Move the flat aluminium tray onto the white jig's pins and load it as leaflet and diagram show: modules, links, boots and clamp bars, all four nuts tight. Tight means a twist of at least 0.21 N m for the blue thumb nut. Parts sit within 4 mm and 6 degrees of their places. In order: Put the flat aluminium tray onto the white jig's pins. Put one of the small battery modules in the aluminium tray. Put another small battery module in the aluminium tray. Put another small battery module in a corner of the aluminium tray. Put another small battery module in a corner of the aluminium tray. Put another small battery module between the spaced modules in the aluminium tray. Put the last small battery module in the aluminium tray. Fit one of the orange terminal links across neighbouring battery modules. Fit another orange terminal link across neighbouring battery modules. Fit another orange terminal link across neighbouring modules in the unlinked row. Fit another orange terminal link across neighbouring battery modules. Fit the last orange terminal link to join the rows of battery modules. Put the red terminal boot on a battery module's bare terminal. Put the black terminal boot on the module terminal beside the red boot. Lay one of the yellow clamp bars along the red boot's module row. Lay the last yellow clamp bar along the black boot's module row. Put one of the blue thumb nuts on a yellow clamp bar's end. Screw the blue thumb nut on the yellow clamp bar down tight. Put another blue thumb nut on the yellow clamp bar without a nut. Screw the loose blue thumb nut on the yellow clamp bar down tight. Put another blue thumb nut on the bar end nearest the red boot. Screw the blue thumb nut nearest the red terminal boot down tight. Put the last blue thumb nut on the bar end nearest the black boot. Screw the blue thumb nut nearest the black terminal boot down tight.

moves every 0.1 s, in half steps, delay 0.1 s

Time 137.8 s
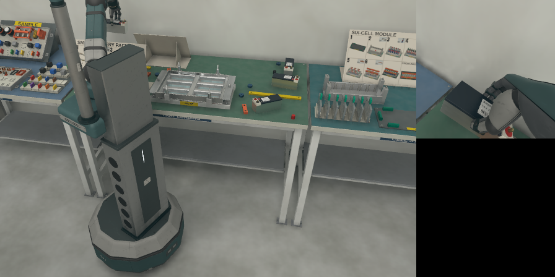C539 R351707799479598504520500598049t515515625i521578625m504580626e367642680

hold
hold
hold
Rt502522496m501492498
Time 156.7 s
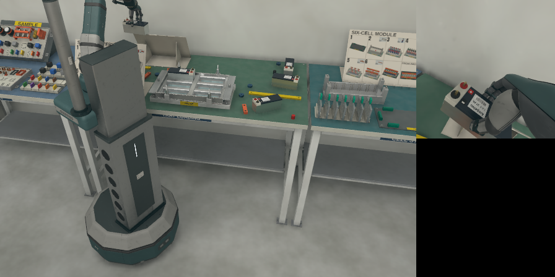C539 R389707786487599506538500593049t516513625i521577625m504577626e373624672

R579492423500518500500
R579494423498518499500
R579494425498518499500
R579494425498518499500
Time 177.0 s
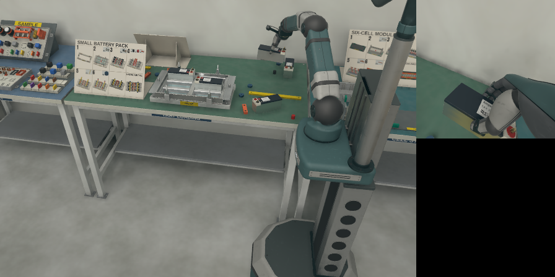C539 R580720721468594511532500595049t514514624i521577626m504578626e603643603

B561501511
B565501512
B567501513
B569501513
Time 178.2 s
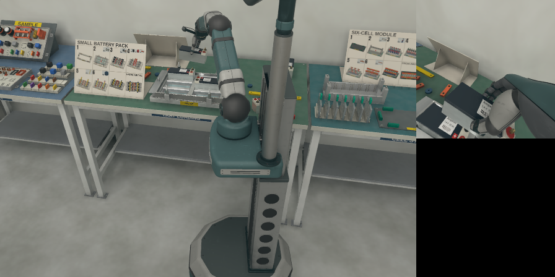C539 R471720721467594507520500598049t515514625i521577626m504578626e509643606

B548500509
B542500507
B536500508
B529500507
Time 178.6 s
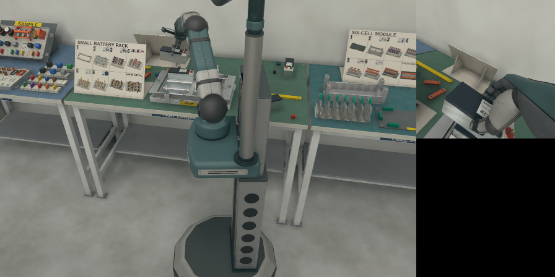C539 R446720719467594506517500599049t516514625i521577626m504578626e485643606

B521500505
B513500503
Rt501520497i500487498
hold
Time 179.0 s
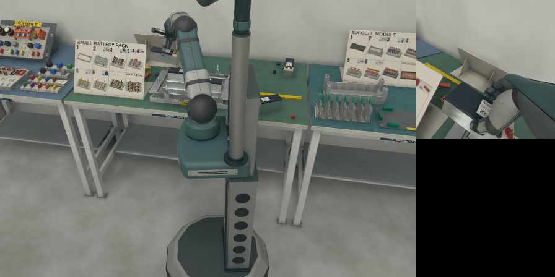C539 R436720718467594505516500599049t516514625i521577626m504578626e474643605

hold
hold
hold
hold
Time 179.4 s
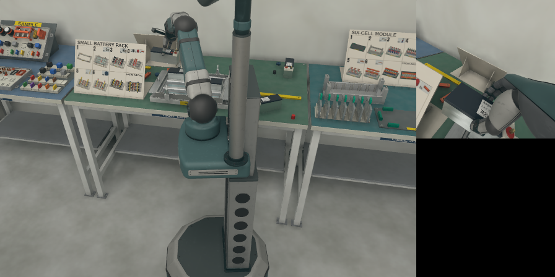C539 R436720718467594505516500599049t515514625i522577626m504578626e474643605

hold
R510508475
R519526451
R526538429500502500500
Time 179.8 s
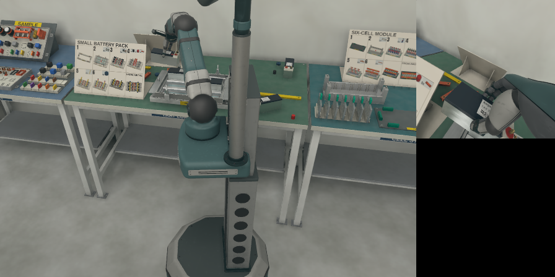C539 R437722714467594505516500599049t515514625i522577626m504578626e475641604

R532544419
R534550415
R532550416497502499500
R531548417
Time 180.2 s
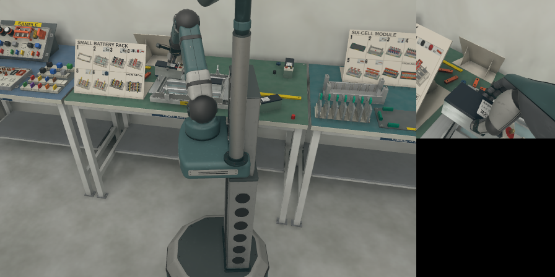C539 R445735695466594506517500598049t515514625i522577626m504578626e478632595

R528542424
R523532438
R516522457498502501500
R508508479
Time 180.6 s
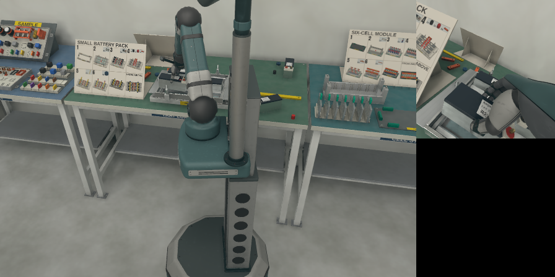C539 R450743682466594506519500598049t514514625i522577626m504578626e479629592

hold
hold
R501494497
R501496497
R502500499
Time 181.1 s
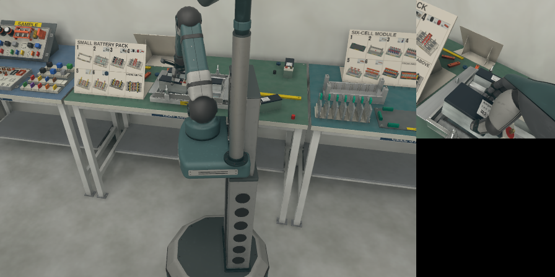C539 R450744681466594506519501598049t514514625i522577626m504578626e479629592

R503506498
R503510498
R501512497
R501510497t504520497i499488498m500493498
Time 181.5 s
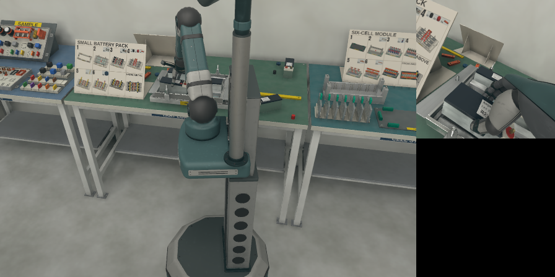C539 R450747681466594506519501598049t514514625i522577626m504578626e479630593

R503508498502500499500
R506506499
R508504497
R505504497
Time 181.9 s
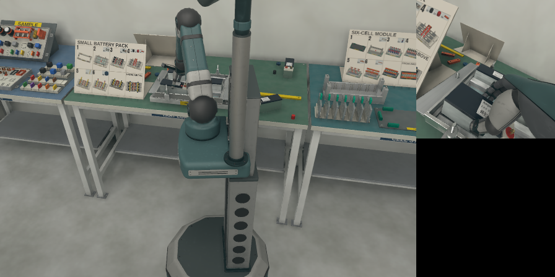C539 R451750681467594507519500598049t516513625i521577626m504577625e479632595

R502506499t502521496
R502508499
R502508499
hold
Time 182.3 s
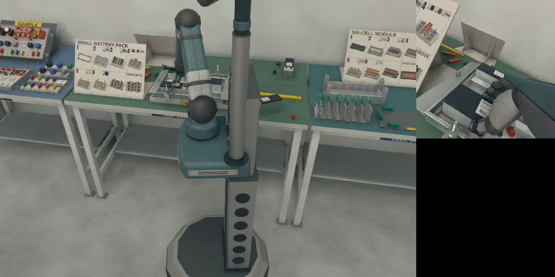C539 R450752681467594507518499598049t516513625i521577626m504577625e478633597

R503502498
Rt500523496i499487498
hold
R502506499t500518497i500490498m500495499
Rt500506500i500497500m500498500
Rt500499500i500501500m500501500
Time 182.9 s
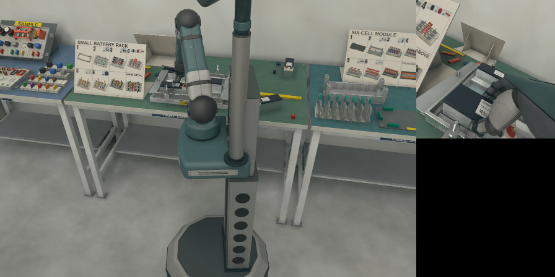C539 R450752681467594507518499598049t517512625i522576625m504577625e478633597

Rt500497500i500504500m500504500
Rt500496500i500506500m500506500
Rt499496500i500508500m500506500
Rt499498500i499505500
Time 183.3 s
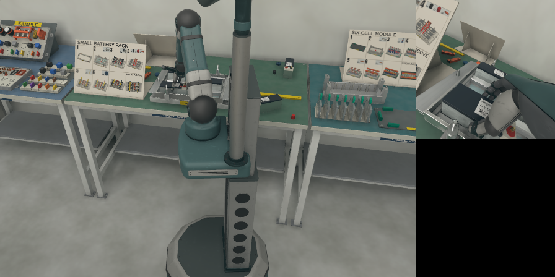C539 R451752681467594507519500598059t517508625i522582626m504582625e478634597

Rt499501500
R501498497
R502480499500500500500t499502500
R500460500t499497500i500504500m500505500
R500446500
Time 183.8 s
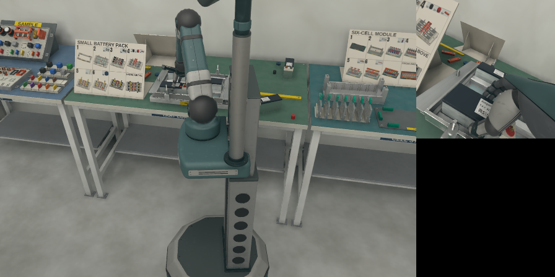C539 R451749681467594507519500598061t515509625i521585626m504584625e479631594

R499442498
R500450500
R500464500
R500482500
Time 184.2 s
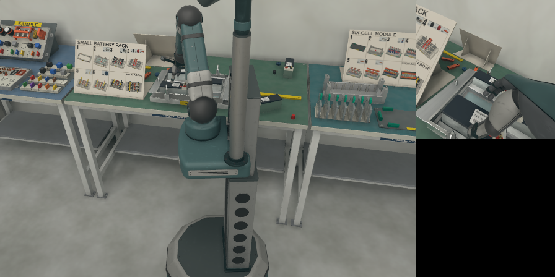C539 R451739680467594507519500598068t515505625i521588626m504589625e480627589

hold
hold
hold
B495500498
B486500494
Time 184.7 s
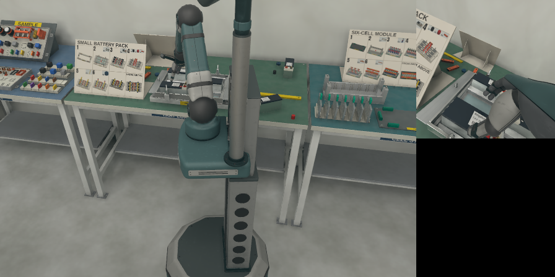C539 R451737680467594507519500598068t515505625i521588626m504589625e481626588

B476500490
B467500486
B458501482
B450501479
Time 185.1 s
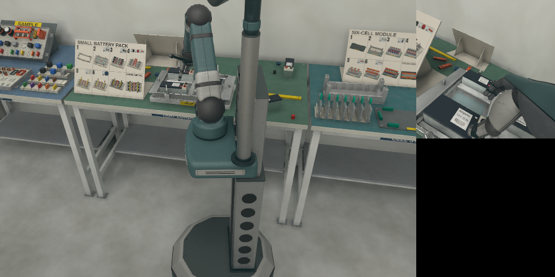C539 R467737682467594508522500598068t515505625i521588626m504589625e497626589

B444501478
B439501476
B435502474
B433502473
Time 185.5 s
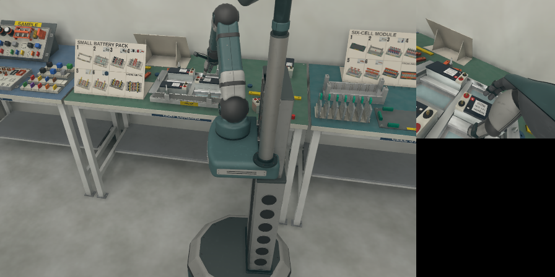C539 R502737685468594510529500596068t515505625i521588626m504589625e527626589

B432502473
B433502474
B435502475
R500500500 B439501477
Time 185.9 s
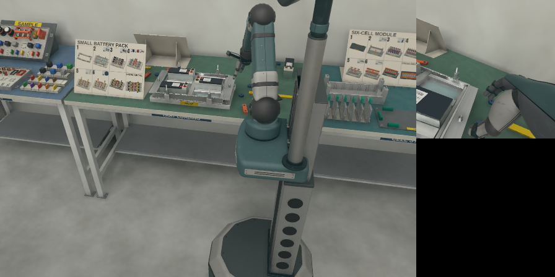C539 R539737685468594512536500593068t515505625i521588626m504589625e552626588

B444501478
B450501480
B458501483
R497500500 B467501487
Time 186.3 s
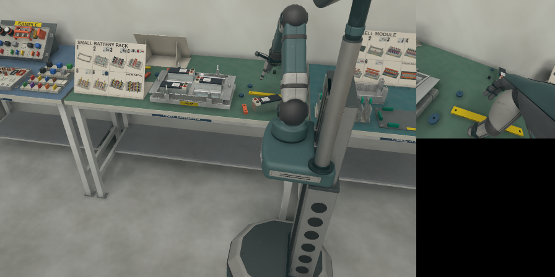C539 R577737681469594515543500590068t515505625i521588626m504589625e585626584

B476500491
R497500500 B485500496
hold
hold
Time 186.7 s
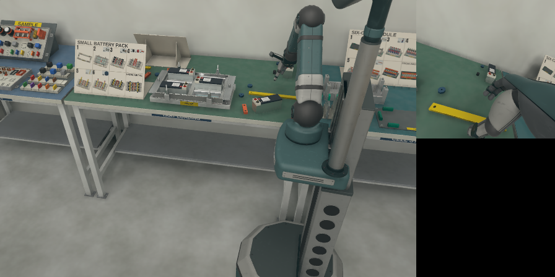C539 R589737679469594515545500589068t515505625i521588626m504589625e593626582

hold
hold
hold
hold
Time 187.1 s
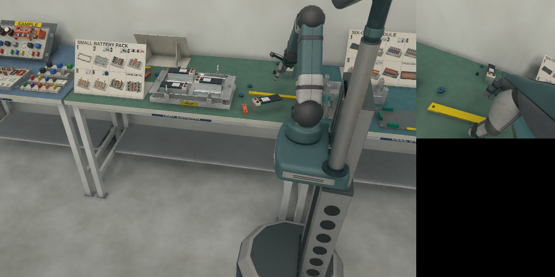C539 R589737680470594515545500589068t515505625i521588626m504589625e592626582

hold
hold
R488506486498486490500
R474514472497470479500
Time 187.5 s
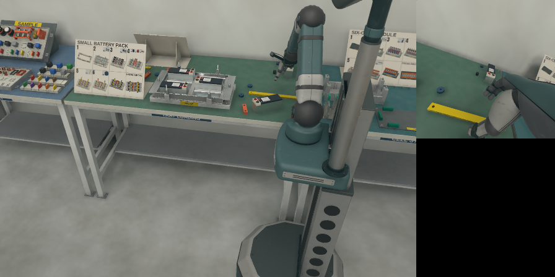C539 R589737680470594515545500589068t515505625i521588626m504589625e592626582

R465520458497458470500
R461522454497452468500
R458522451495450466500
R458522451495448466500
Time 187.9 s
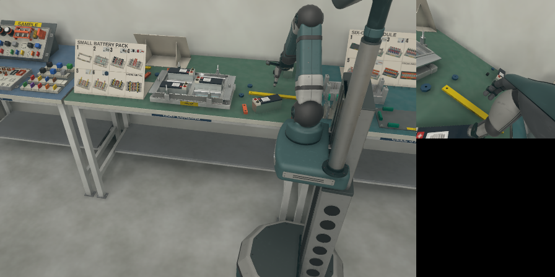C539 R582742670489599506512495599068t515505625i521588626m504589625e589624580

R459524453498450469500
R461522457498454472500
R468516466499464477500
R478510477499474486500
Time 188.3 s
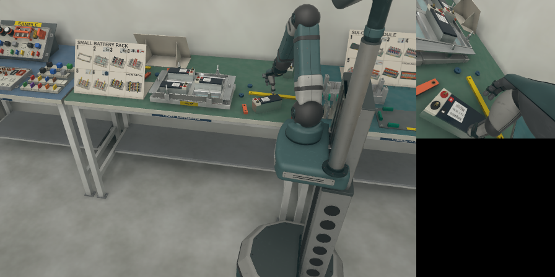C539 R575747660511599505475498597068t515505625i521588626m504589625e586624578

R488506486498488493500
R494502495499496499500
hold
hold
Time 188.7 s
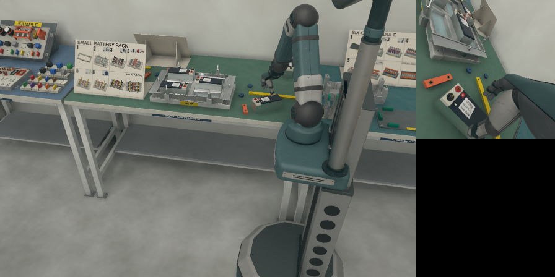C539 R573748658515599505467500594068t515505625i521588626m504589625e585623578

R499522507
R498546511
R498554511
R499548504
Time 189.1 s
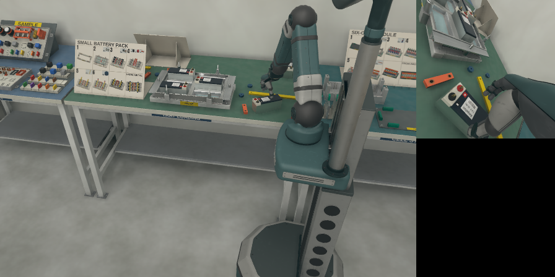C539 R573753659515599505467500594068t515505625i521588626m504589625e584626582

R500540500
R500534500
R500522500
hold
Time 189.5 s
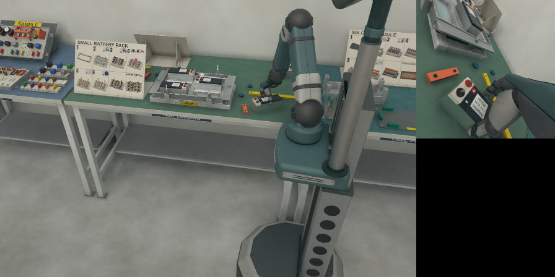C539 R573762659515599505467500594068t515505625i521588626m504589625e583632589

hold
Rt500505500i500495500m500494500
Rt500511500i500489500m500488500
Rt500511500i500489500m500488500
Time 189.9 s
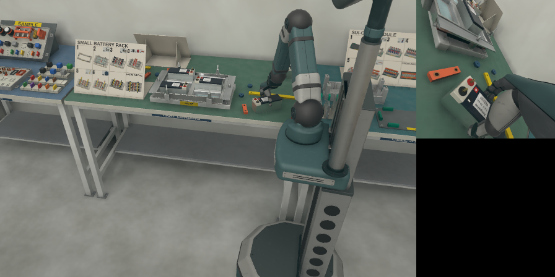C539 R573763659515599505467500594066t515506625i521588626m504588625e583632590

Rt500510500i500494500m500495500
R500500500t500498500i500499500m500499500
Rt501510499i500493499m501496499
Rt502522496i500485497m501492498
Rt502531492i499479495m500489497
Ri499480496
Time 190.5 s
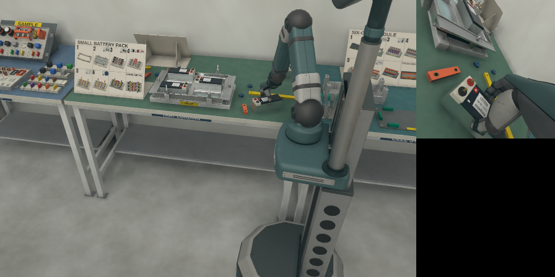C539 R573763660515599505467500594048t515515624i521578626m504579625e583632590

Rt502531492i499479496m500487497
Rt502529493
Rt502527494i500480497m501488498
Rt502525495i500482497m500489498
R501494499t502523495i500484497m500490498
R501472499t502521496i500486497m500491498
R500442500t501519497i500486498
R500410503t500519497i499488498m500492498
R500392500t500518497
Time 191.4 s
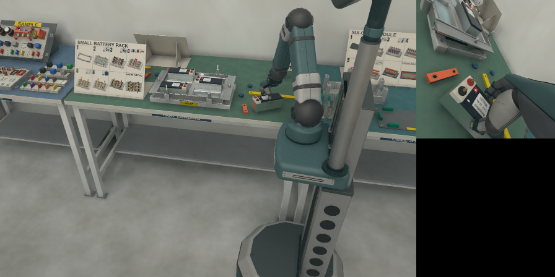C539 R573756660515599505467500594049t516514625i522578625m504578625e584627583

R500388500m500493499
R500392500t500520496i500488498
R500398500
R500404500
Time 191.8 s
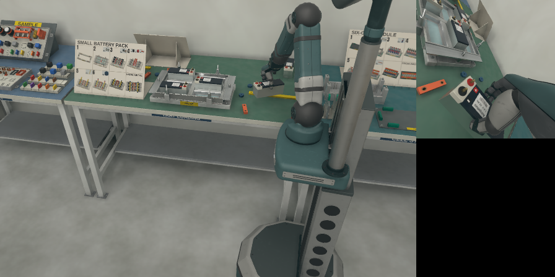C539 R573736659515599505467500594049t516514625i521578625m504578626e586619570

R500424500
R500446500t499521496i499487498m501492498
R500470500
hold
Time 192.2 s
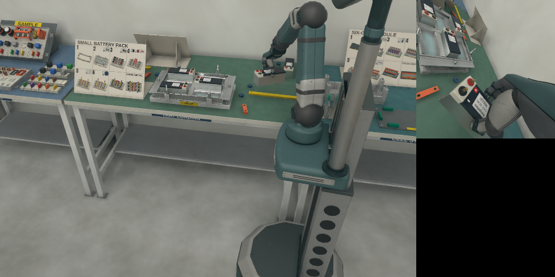C539 R573720660515599505467500594048t516514624i521578625m504578626e587615560

hold
hold
hold
B502500500
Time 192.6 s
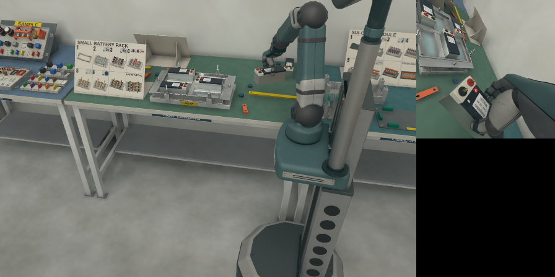C539 R573719660515599505467500594048t515514624i521578626m504578626e587615560

B506500500
R500494500 B513500500
B521500500
B528500500
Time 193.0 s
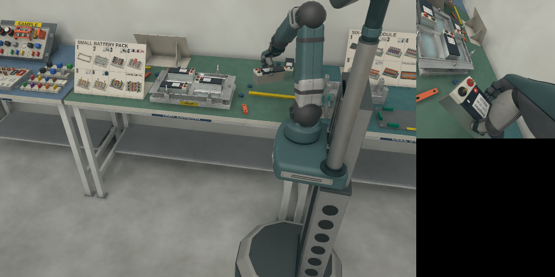C539 R570719660515599505467500594048t515514624i521578626m504578626e584615561

B535500501
B541500501
B547500500
B552500500
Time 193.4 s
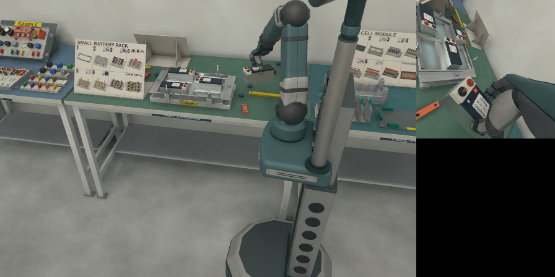C539 R556719664515599505467500594048t515514624i521578626m504578626e570615564

B557500500
B561500500
B564500500
B567500500
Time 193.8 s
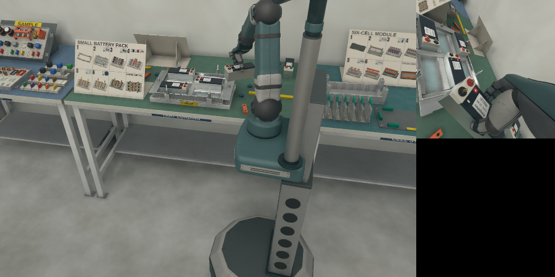C539 R529719671515599505467500594048t515514624i521578626m504578626e539615572

B570500500
B571500500
B572500500
B572500500
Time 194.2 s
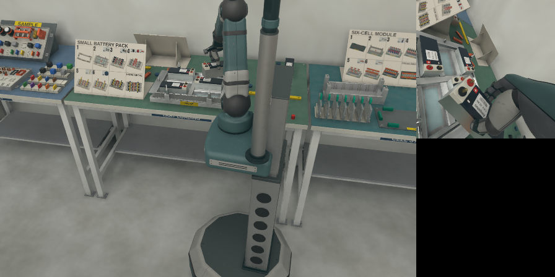C539 R499719679515599505467500594048t515514624i521578626m504578626e509615580

B571500500
B569500500
B567500500
B564500500
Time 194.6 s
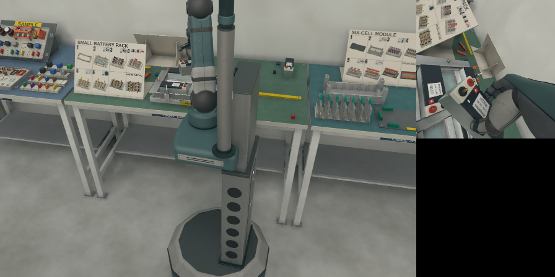C539 R473719685515599505467500594048t515514624i521578626m504578626e487615585

B560500500
B555500499
B550500499
B546500500
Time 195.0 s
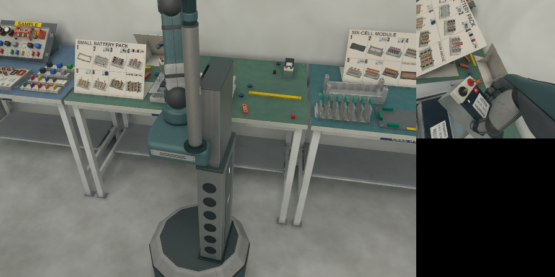C539 R444719693515599505467500594048t515514624i521578626m504578626e456615593

B540500500
B533500500
Rt501521496i500487498m499491497 B526500500
B520500500
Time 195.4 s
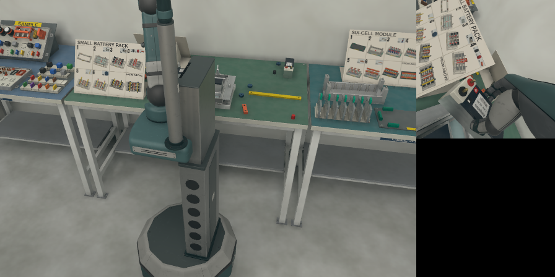C539 R429720696515599505467500594048t515514624i521578626m504578626e444615596

B512500500
B505500500
B501500493
Rt500522496 B500500481
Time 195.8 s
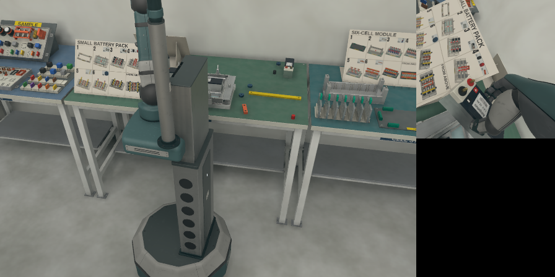C539 R424719698515599505467500594048t516514624i521578626m503578625e438615598

B500500466
R500494500 B500500453
R503494500 B500500441
B499500434
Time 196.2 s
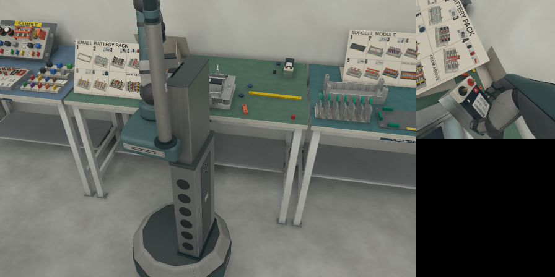C539 R436719700516599504476500597048t516514624i521578626m503578625e441615599

R501494498 B499500429
B500500427
B501500429
Rt499522496m501492498 B500500434
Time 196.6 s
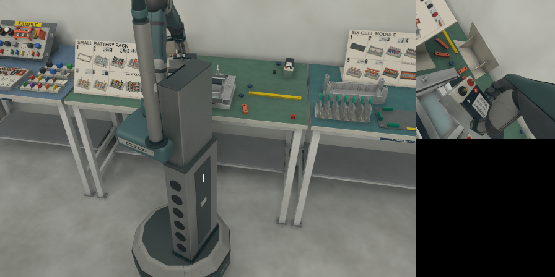C539 R465719701516599500497500600048t516514624i521578626m503578625e448615602

B500500441
B500500451
B500500463
R498494500 B500500478
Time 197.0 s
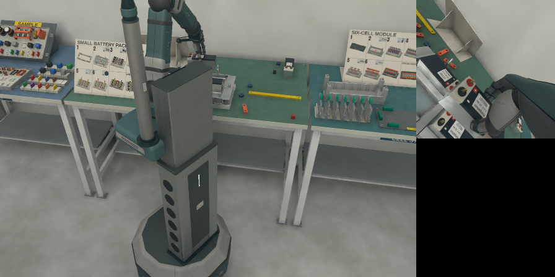C539 R488719698516599497515500599048t515514624i521578626m504578625e454615603

B500500491
R498494500
hold
hold
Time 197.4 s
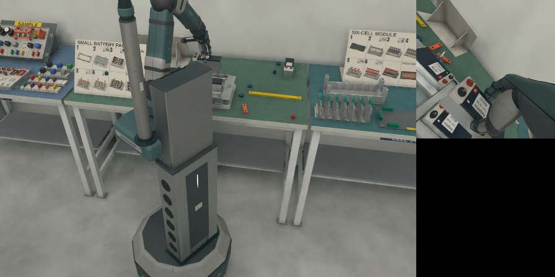C539 R493720696516599497519500598048t515514624i521578626m504578625e456615603

hold
R505512515
R512532533
R518548549
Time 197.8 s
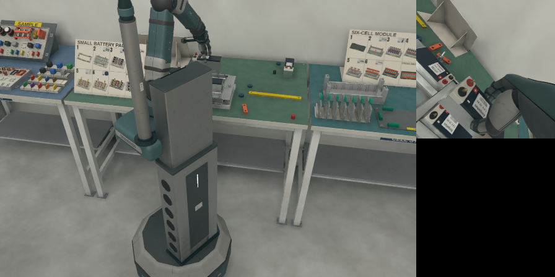C539 R494722698516599497519500598048t515514624i522578626m504578625e458617608

R521556555500498498500
R520560553500498498500
R515560544
R509550524
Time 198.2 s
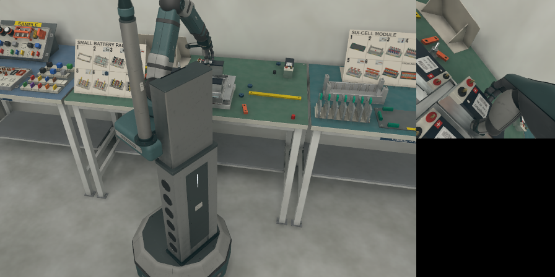C539 R498734709516599496518501598048t515514624i522578626m504578625e462624620

R502538509
R500516498
R500500498
hold
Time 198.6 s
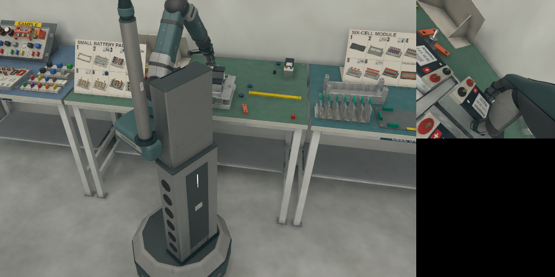C539 R499744712516599497518500598048t515514624i522578626m504578625e465629627

hold
hold
hold
R498492498
